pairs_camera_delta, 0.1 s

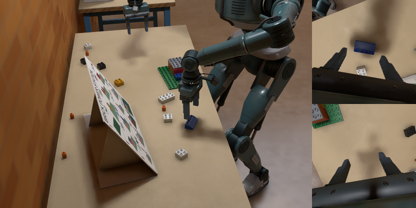R -85 -344 1912, 5 82 57, -96 19 -19, 71. L 132 20 1537, 5 81 58, -43 54 -72, 82. Base. Camera 977, -4 -82 -58

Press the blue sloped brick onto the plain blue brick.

R: position x=-24 y=-18 z=+15 rotation rx=+0.4 ry=-0.4 rz=+0.5 | L: position x=-2 y=+9 z=+7 rotation rx=-0.2 ry=-1.8 rz=-0.9 | base forward=+0 left=+0 turn_left=+0.0
